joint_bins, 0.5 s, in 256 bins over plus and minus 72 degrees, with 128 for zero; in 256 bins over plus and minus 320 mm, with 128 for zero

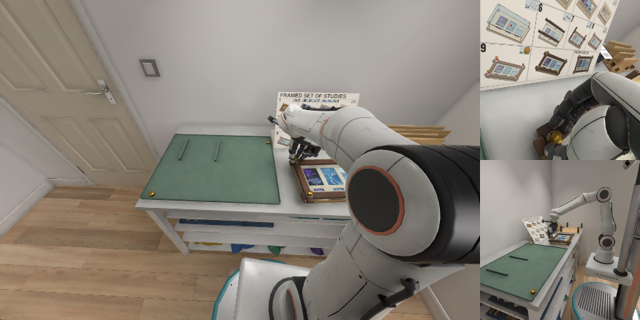R joints -8 4 112 -56 58 63, 607 -22 69, -2 0 -100, 68 -74 -1, 26, tips 21 43 176, 34 90 178, 8 90 177, -14 57 94, -30 55 85. Torso joints 340. Base. Camera 21 168 609, 70 10 -71, 15 -99 0

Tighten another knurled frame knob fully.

143 120 136 178 91 53 48 128 128 128 128 128 128 128 128 128 128 128 128 128 128 128 128 128 128 128
